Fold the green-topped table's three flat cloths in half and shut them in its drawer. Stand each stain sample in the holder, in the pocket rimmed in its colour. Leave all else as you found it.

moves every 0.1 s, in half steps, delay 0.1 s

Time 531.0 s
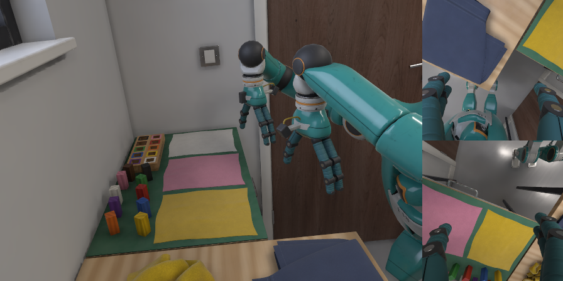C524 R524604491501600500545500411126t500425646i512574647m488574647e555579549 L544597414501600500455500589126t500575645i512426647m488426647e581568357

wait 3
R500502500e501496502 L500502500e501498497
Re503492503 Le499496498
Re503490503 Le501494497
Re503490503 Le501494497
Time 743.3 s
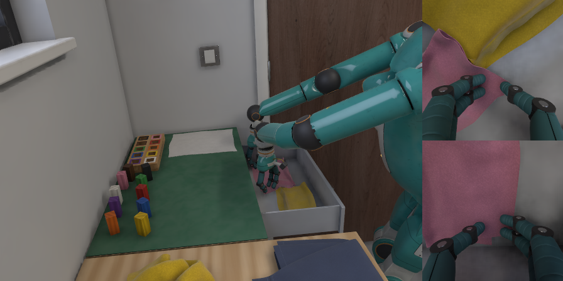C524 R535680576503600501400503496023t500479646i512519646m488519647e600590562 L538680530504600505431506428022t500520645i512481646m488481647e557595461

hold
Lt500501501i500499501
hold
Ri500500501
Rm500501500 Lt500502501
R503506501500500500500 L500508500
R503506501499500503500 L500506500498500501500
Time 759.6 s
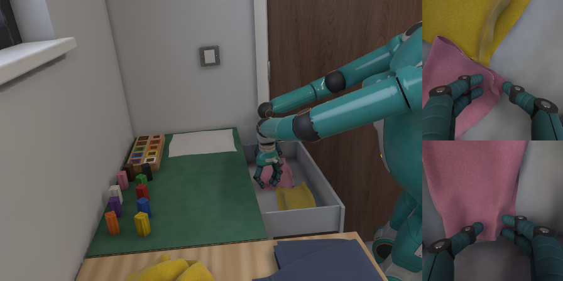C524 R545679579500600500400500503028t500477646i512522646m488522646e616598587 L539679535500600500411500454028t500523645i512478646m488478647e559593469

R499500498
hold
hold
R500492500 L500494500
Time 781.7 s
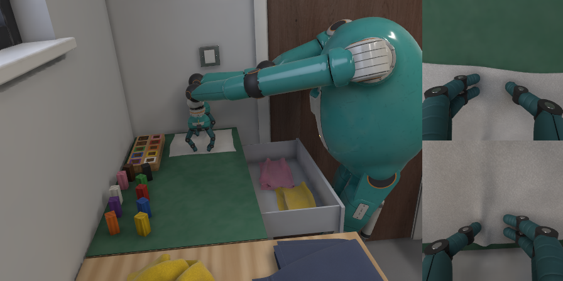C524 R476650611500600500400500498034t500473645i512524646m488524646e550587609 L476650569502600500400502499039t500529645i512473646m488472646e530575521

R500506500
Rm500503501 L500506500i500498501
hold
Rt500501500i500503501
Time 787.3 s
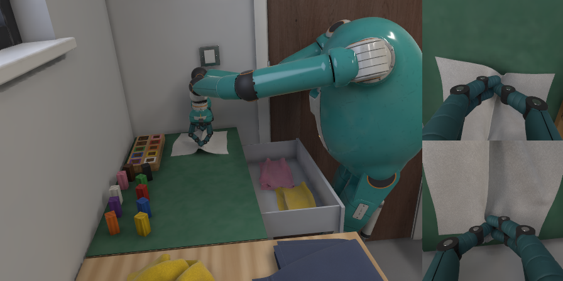C524 R476643607494600500400494499000t500491643i512499646m488505643e553594609 L477643565495600500400495499000t500508643i512504643m488495644e522571505

R506478484499496513500 L508474483499496513500t500489495
R506476484499496513500 L511474485499496513500
R508476483499498513500t500511495 L511474485499496513500i500508496m500509497
R509474485499498513500 L512474486499496513500
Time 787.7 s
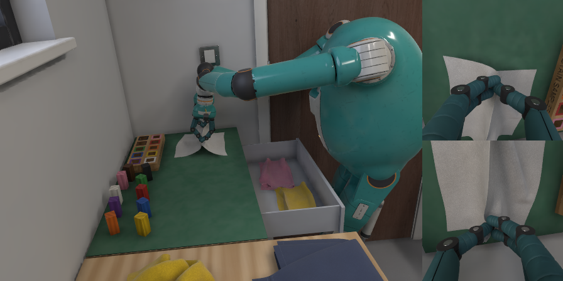C524 R477636603483599499402483496000t500491643i512499646m488504643e557601609 L479636561484599499401484497000t500507643i512504644m488495644e520567496

R509474485499496513500 L512474486499496513500m500509496
R510472487499496513500 L514472487500498515500t500488494i500509496m500509496
R512472486499498513500 L515470489500498515500
R512472488500498515500 L517470489499498513500
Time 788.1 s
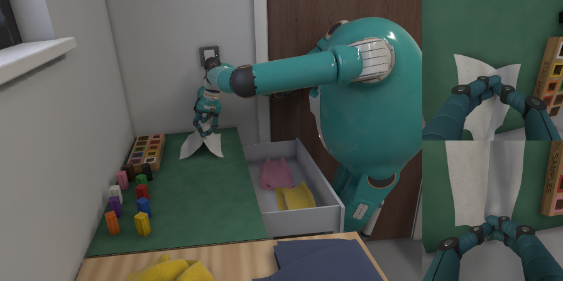C524 R479629600472596498404472494000t500491643i512499646m488504643e561606609 L482630559472596499404472494000t500508643i512504644m488495645e519563489

R512472488500496515500 L517470489497496514500
R512472488497496514500 L517472489497496514500
R512470488497498514500 L515472489499496513500
R513472490499498513500 L515472489499498513500
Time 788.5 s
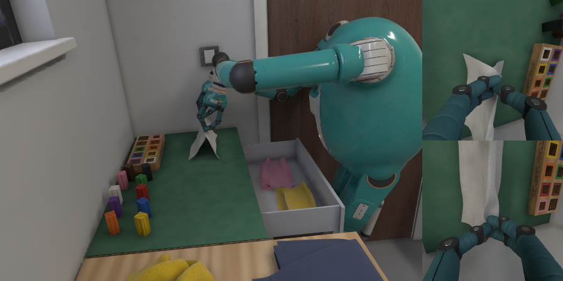C524 R482623598461592497408461493000t500491643i512499646m488504643e564610609 L485623556462592497408462492000t500508643i512505645m488495645e518559485

R511474491499496513500 L515472489497498514500
R509478492498498512500 L514476492498498512500
R508482492499498509500 L510482493499498509500
R504488494501498506500 L507488495501498506500
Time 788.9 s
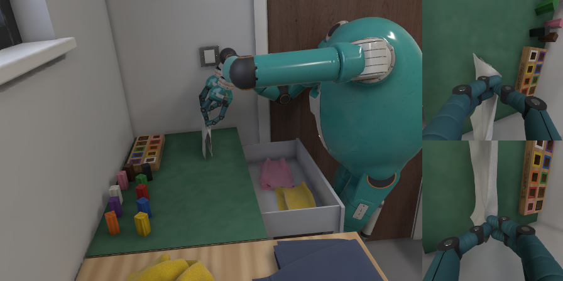C524 R484618596454589495412453492000t500491643i512499646m488504643e567613608 L487618554454589496412454492000t500508643i512505645m488495645e518555483

R501492497 L504494498500498504500
L502498499
hold
hold
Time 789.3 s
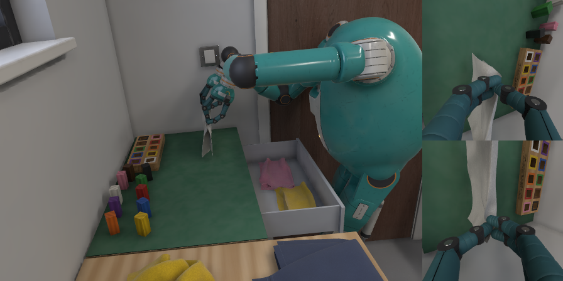C524 R484615595451587495413451491000t500491643i512499646m488505643e567614608 L488616554451587495414451490000t500508643i512505645m488495645e518555483

hold
hold
hold
hold
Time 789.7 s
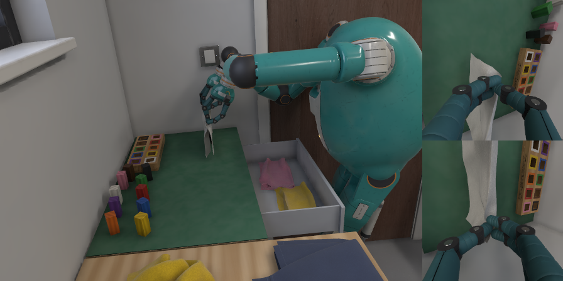C524 R484615595451587495413451491000t500491643i512499646m488505643e567614608 L488616554451587495413451490000t500508643i512505645m488495645e518554483

hold
hold
hold
hold
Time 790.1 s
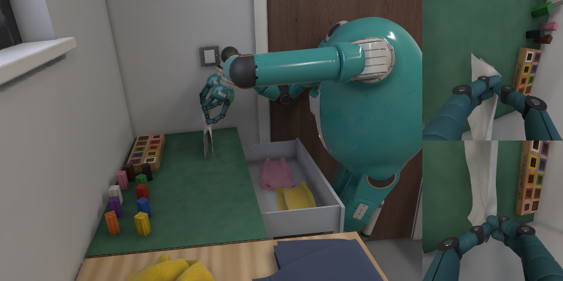C524 R484615595451587495413451491000t500491643i512499646m488505643e567614608 L488616554451587495413451490000t500508643i512505645m488495645e518555483

hold
hold
hold
hold
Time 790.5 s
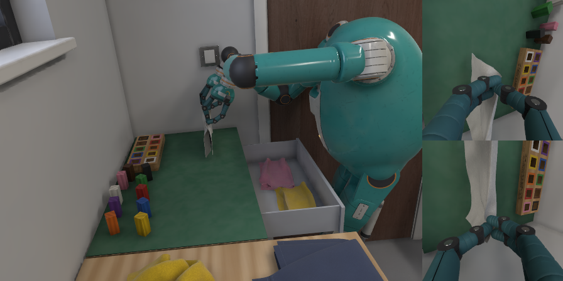C524 R484615595451587495413451491000t500491643i512499646m488505643e567614608 L488616554451587495413451490000t500508643i512505645m488495645e518555483

hold
hold
hold
hold
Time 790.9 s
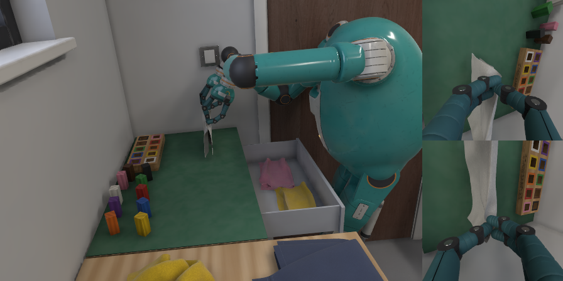C524 R484615595451587495413451491000t500491643i512499646m488505643e567614608 L488616554451587495413451490000t500508643i512505645m488495645e518555483

hold
hold
hold
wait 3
B498502500
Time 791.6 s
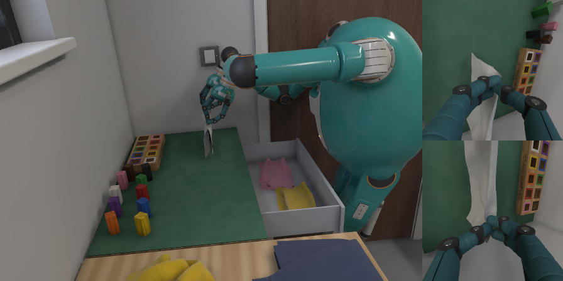C524 R484616595451587495413451491000t500491643i512499646m488505643e567614608 L488616554451587495413451490000t500508643i512505645m488495645e518555483

B494506499
B490511498
R503498497501500502500 B485516498
B481520498
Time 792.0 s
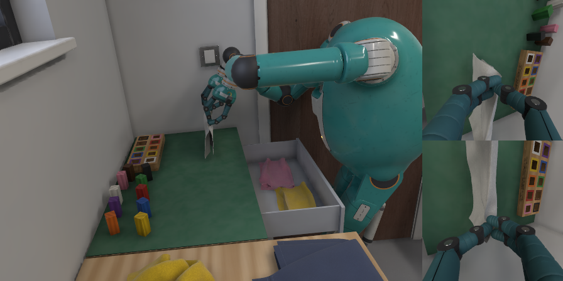C524 R486616592451587495413451491000t500491643i512499646m488505643e569614606 L490616551451587495413451491000t500508643i512505645m488495645e520555480

B478524497
B475527497
B472530496
B469533496
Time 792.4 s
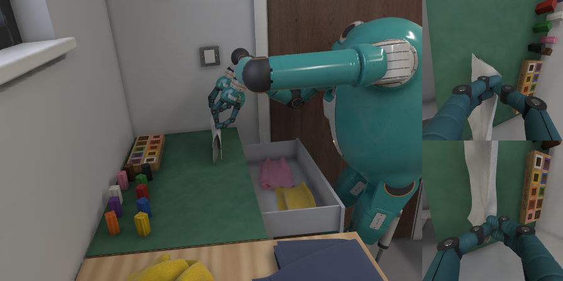C524 R494616581451587496413451492000t500491643i512499646m488505643e577614595 L498616539451587496413451492000t500508643i512505645m488495645e526555469

B467535496
B466537496
B465538495
B465538495
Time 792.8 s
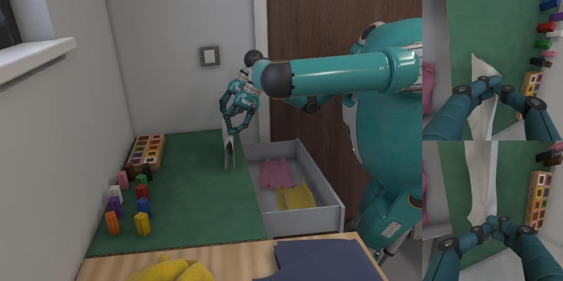C524 R506616564451587496413450493000t500491643i512499646m488505643e588614578 L509616523451587496413451493000t500508643i512505645m488495645e536555453

B465538495
B465538495
B466537495
B467535496
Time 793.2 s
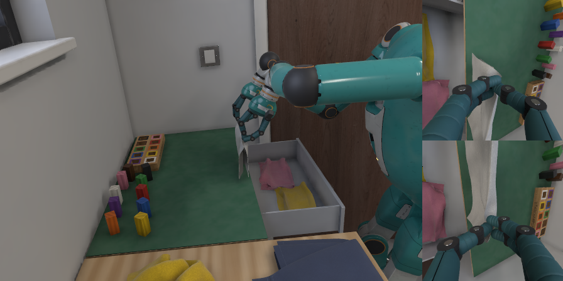C524 R517616547451587497413451494000t500491643i512499646m488504643e600614559 L520616505451587497413451494000t500508643i512505645m488495645e546555435

B469533496
B472530496
B475527496
B479523497
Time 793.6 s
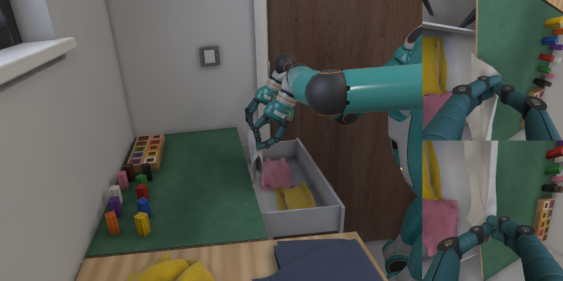C524 R527615532450587498413450495000t500491643i512499646m488504643e610614542 L529616490451587498413451495000t500508643i512505645m488495645e554555419

B482519498
B486515499
B490511499
B495506499
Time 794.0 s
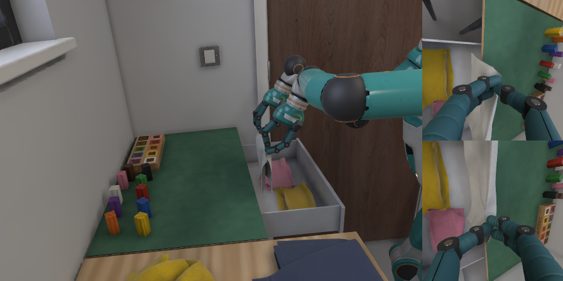C524 R533615523450587498413450496000t500491643i512499646m488504643e616614532 L534616481451587498413451495000t500508643i512505645m488495645e559555410

hold
hold
hold
hold
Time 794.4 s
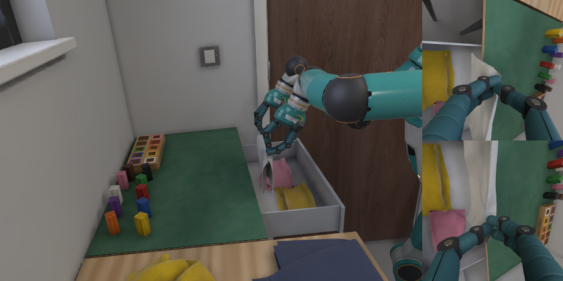C524 R533616522451587498413451496000t500491643i512499646m488504643e617614531 L534616481451587498413451496000t500508643i512505645m488495645e560555408

hold
hold
hold
hold
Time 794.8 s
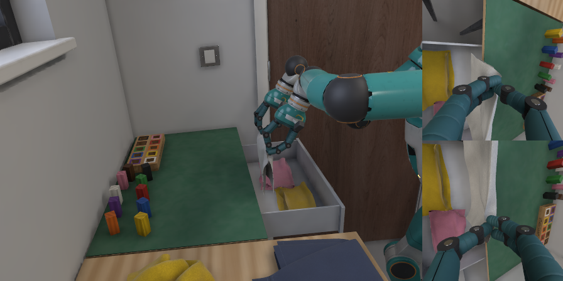C524 R533616522451587498413451496000t500491643i512499646m488504643e617614531 L535616481451587498413451496000t500508643i512505645m488495645e560555408

hold
hold
hold
hold
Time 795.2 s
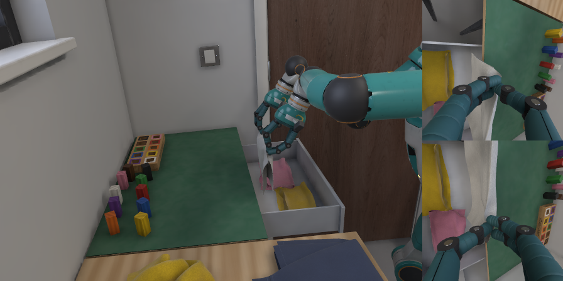C524 R533616522451587498413451496000t500491643i512499646m488504643e617614531 L535616481451587498413451496000t500508643i512505645m488495645e560555408

hold
hold
hold
hold
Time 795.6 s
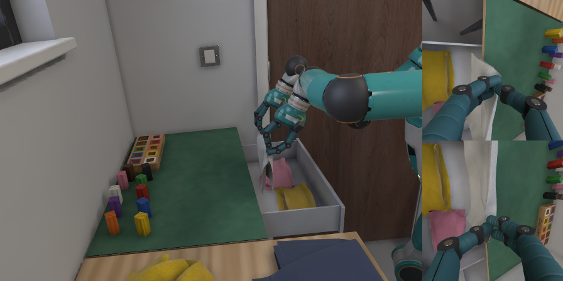C524 R533616522451587498413451496000t500491643i512499646m488504643e617614531 L535616481451587498413451496000t500508643i512505645m488495645e560555408

hold
hold
hold
hold
hold
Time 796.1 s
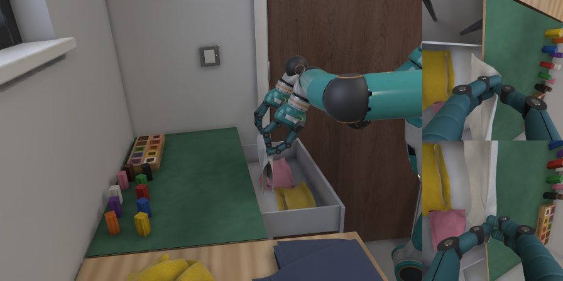C524 R533616522451587498413451496000t500491643i512499646m488504643e617614531 L535616481451587498413451496000t500508643i512505645m488495645e560555408

hold
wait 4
R502510499499500498500 L502508499499500498500
R501520497500500496500 L501520497500500496500
R500534496499500494500 L501534497499500494500
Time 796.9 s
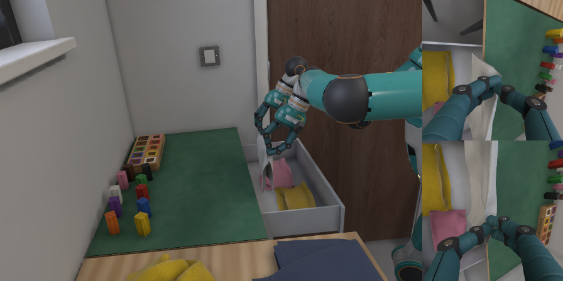C524 R533617522451587498413451496000t500491643i512499646m488504643e617614531 L535617481452588498413452496000t500508643i512505645m488495645e560555408

R500542496501500491500 L498542496501500491500
R498550496500500489500 L497548497501502491500
R494550496500500489500 L494550496501500491500
R492552497500500489500 L492552497500500489500
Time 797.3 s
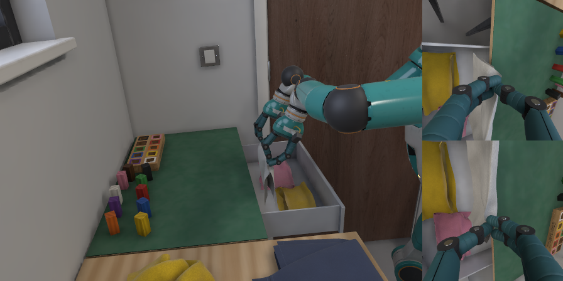C524 R533626521457590498410457496000t500491643i512499646m488505643e618616530 L535626480457590498410457496000t500508643i512505645m488495645e560560407

R488552498500500489500 L490552498502500488500
R484550498502500488500 L485550500502500488500
R480548500502500488500 L480550500501500487500
R480548500501500487500 L480548500501500487500
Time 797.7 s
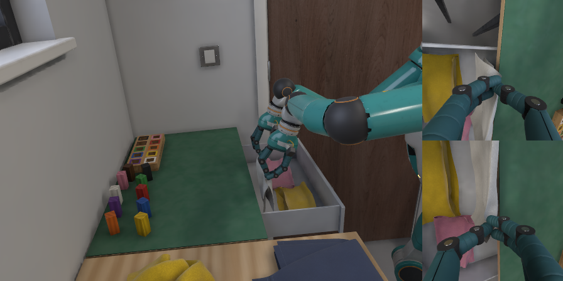C524 R531636521465593498407465496000t500491643i512499646m488505643e617615529 L533636480464593498407464496000t500508643i512505645m488495645e561566408

R487548499499500487500 L487548499501500487500
R504540500501500491500 L503542501500502489500
R523536503501502493500 L522536500501500491500
R538532501499502494500 L538530501502500495500
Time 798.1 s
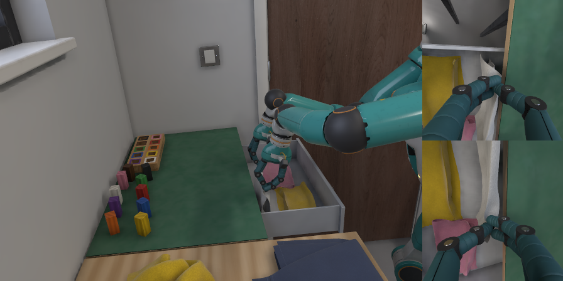C524 R529646521473596499404473495000t500492643i512499646m488505643e615613528 L530646479473596499404473496000t500508643i512505645m488495645e562572410

R544528501499500494500 L544528501500500496500
R544528501499500494500m500496499 L544530501499500494500
R543532504501500493500 L542532502501500493500
R540536503501500491500 L539536501501500491500
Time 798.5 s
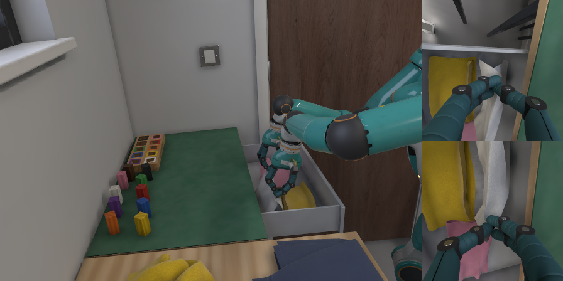C524 R539653521478598499403478496000t500492643i512499646m488504643e621618528 L540653480478598499402478496000t500508643i512505645m488495645e563576409

R538536501501500491500 L539536501501500491500
R538536501500500489500 L538536501501500491500
R538538503500500489500 L538538501500500489500
R536538502501500491500 L536538502500500489500e507518506
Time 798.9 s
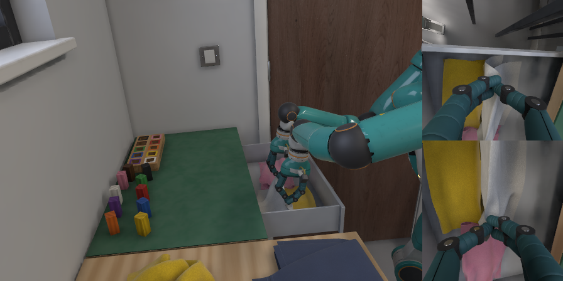C524 R547661521485599499401485496000t500492643i512499646m488504643e627623528 L549661480485599500401485496000t500508643i512505645m488495645e564581409

R538540501501500491500 L538540501501500491500
R538538501500500489500 L538538501501500491500
R536538502500500489500 L538538501500500489500
R533536501501500491500 L532534499501500491500
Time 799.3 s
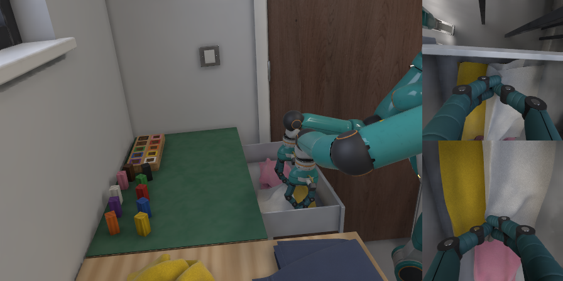C524 R554669522491600500400491496000t500492643i512499646m488504643e632626528 L556669481491600500401491495000t500508643i512505645m488495645e566586410

R529532503501500491500 L528532499501500491500
R520522502501500493500 L522524500501500493500
R513514501500500496500i500488494 L513514501500500496500
L506506499
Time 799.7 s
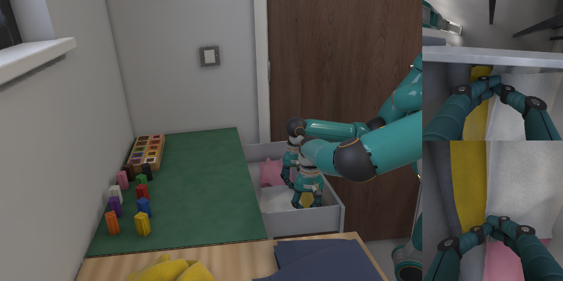C524 R561675522497600500400497496000t500492643i512499646m488504643e635628528 L562675481497600500400497495000t500508643i512505645m488495645e568590411

R503502501
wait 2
L500500500
hold
R497492499501500502500 L498492501499500503500
R496482500500500504500 L496482500501500506500
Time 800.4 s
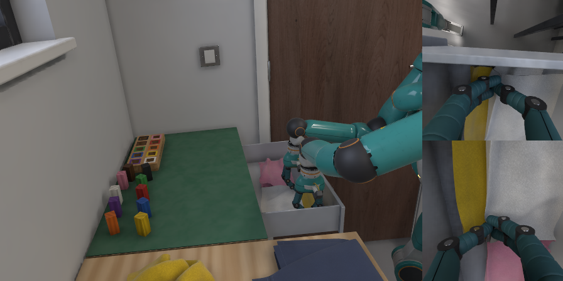C524 R561676522498600500400498496000t500492643i512499646m488504643e636629528 L563676481498600500400498495000t500508643i512505645m488495645e568591411

R491470499499500509500 L492470501500500511500
R488462498499500513500 L488460503499500513500
R487454499500500515500 L486454504499500513500
R487452499500500515500 L487452501500500515500
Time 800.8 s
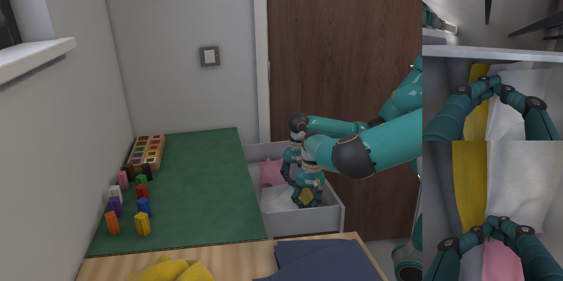C524 R559670522492600500400492496000t500492643i512499646m488504643e636629529 L561670481491600500400491496000t500508643i512505645m488495645e567587410

R486452497500500515500 L485450500498500516500
R484452498500500515500 L487450499498500516500
R485450500500500515500 L485450500500500515500
R487450499498500516500t500511495 L487452499500500515500
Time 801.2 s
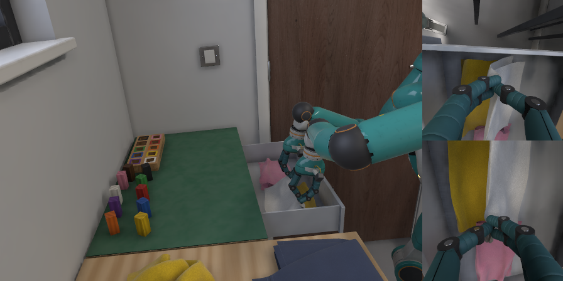C524 R556660522480598500402480496000t500492643i512499646m488504643e637629529 L558659481480598499402480496000t500508643i512505645m488495645e565581410

R491452499498500516500 L492452501500500515500
R498452501500500515500 L500452500498500516500
R506452499500498515500m500496498 L507450501498500516500e493468509
R515452500500498515500 L513452501498500516500e494468511
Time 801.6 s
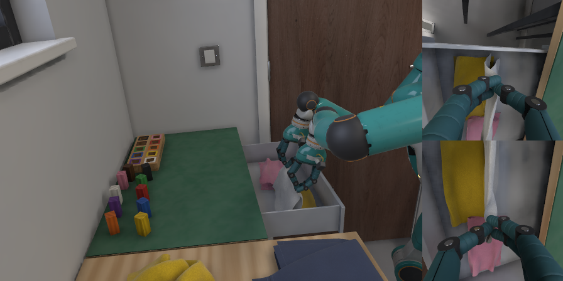C524 R554649522469595499405469496000t500492643i512499646m488504643e637629530 L556649481468595499405468496000t500508643i512505645m488495645e563576410

R522460500500500515500 L520458500500500515500
R529468501499500513500 L529468501499500513500
R538482501498500512500 L539484501498500512500
R545494503498500512500 L545494503498500512500
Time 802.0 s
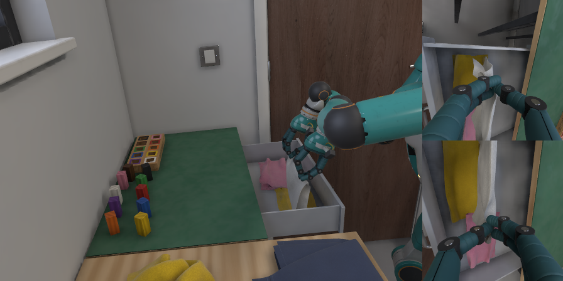C524 R558640522458591499409458496000t500492643i512499646m488504643e641631530 L560640481458591498409458496000t500508643i512505645m488495645e562571412

R546500500499500509500 L546500502499500509500
R541502500499500509500 L542502502499500509500
R530502500 L530502500
R520502502 L522502501499500503500
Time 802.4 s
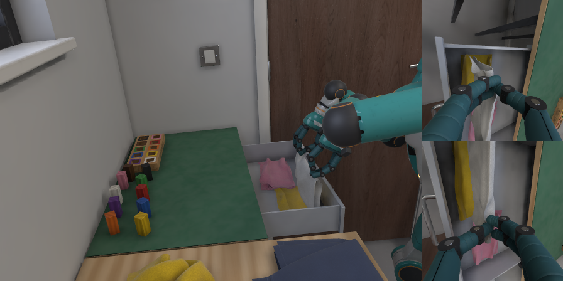C524 R566639522452588498412452496000t500492643i512499646m488504643e652636530 L568639481452588498412452496000t500508643i512505645m488495645e563573418

R509500501501500502500
hold
R500500500500500500500
hold
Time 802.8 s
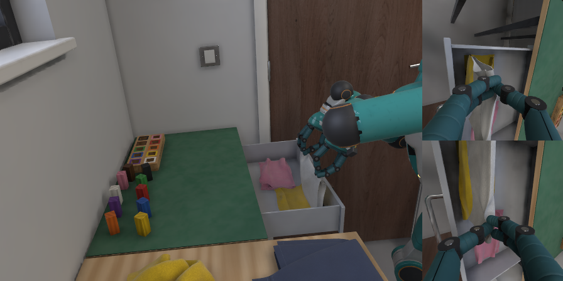C524 R570639522450587498414450496000t500492643i512499646m488504643e656637530 L572639482450587498413450497000t500508643i512505645m488495645e564574420

L500500500
hold
hold
hold
